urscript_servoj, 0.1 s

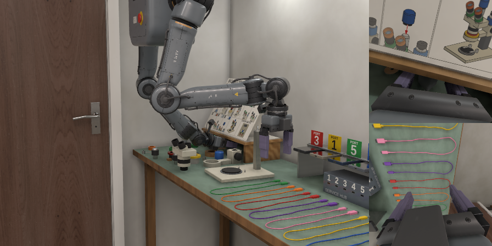R joints -21 -3 20 122 21 -101 35, 269 -380 194, 0 0 -100, -96 -27 0, 94. L joints -7 14 -7 56 18 21 -155, 474 413 51, 94 21 -27, 22 -98 0, 70. Torso joints 650. Base. Camera -492 -1664 528, 33 93 -16, 94 -33 0
servoj([-0.3751, -0.0611, 0.3453, 2.1287, 0.3607, -1.7695, 0.6029]) # right
rq_move(0) # right
servoj([-0.1296, 0.2434, -0.1191, 0.9838, 0.3103, 0.3708, -2.7022]) # left
rq_move(66) # left
set_torso([0.650])
set_base([0.000, 0.000, 0.0000])

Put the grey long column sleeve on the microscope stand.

servoj([-0.1300, 0.2429, -0.1194, 0.9848, 0.3107, 0.3703, -2.7025]) # left
rq_move(175) # left
